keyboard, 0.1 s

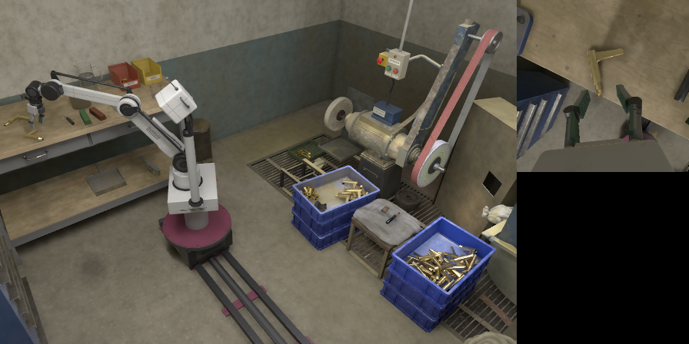R -1295 1175 2031, -32 94 11, 31 0 95, 53. Base. Camera 2179, 0 60 80, 100 -1 0

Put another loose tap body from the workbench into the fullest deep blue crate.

> a7 s1
